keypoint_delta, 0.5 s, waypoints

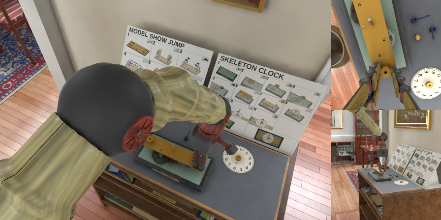R 136 787 427, 0 100 1, 63 -1 78, 23. Base. Camera 895, 1 77 64, 100 -1 0

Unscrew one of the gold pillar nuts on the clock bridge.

R499500500552499485448499513 B500500500
